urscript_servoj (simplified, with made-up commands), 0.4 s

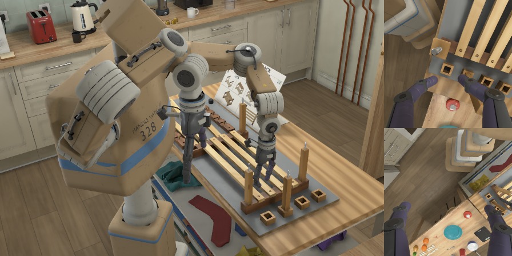R joints 145 28 -100 117 -83 50 88, 284 -202 526, 0 0 -100, 0 100 0, 126, tips 0 -74 146, 0 74 147. L joints 87 18 -111 83 -67 2 41, 405 182 179, -3 -3 -100, 41 91 -4, 35, tips 0 26 146, 0 -26 146. Torso joints 750. Base. Camera 555 -1031 1161, -27 81 -53, 96 29 -5
right: servoj([2.5279, 0.4944, -1.7453, 2.0452, -1.4476, 0.8750, 1.5322])
right: rq_move(0)
right: set_thumb([0.000, -0.074, 0.146])
right: set_index([0.000, 0.074, 0.147])
left: servoj([1.5225, 0.3185, -1.9324, 1.4489, -1.1763, 0.0346, 0.7185])
left: rq_move(185)
left: set_thumb([0.000, 0.026, 0.146])
left: set_index([0.000, -0.026, 0.146])
set_torso([0.750])
set_base([0.000, 0.000, 0.0000])

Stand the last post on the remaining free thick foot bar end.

left: servoj([1.6034, 0.2923, -1.9267, 1.2966, -1.2372, 0.1370, 1.1777])
set_base([0.000, 0.000, -0.0002])
